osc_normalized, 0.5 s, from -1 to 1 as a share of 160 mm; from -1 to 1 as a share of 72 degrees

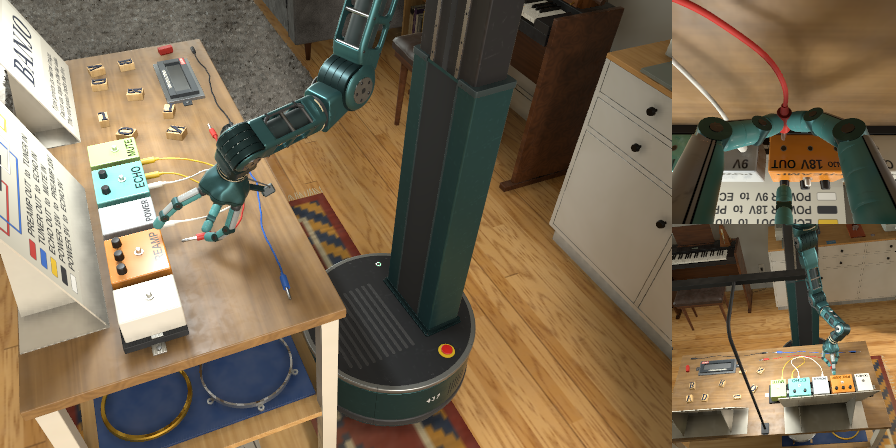R 507 60 867, 47 -4 -88, 51 83 24, 61, tips 0 -10 148, 11 6 150, -81 47 146. Base. Camera 675 926 1668, -35 -65 -68, -89 46 1

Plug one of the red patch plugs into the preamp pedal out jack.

[0.170, -0.019, 0.004, 0.005, 0.004, -0.008, 0.01, 0.000, 0.000, 0.000, 0.000, 0.000, 0.000, 0.000, 0.000, 0.000, 0.000, 0.000, 0.000]
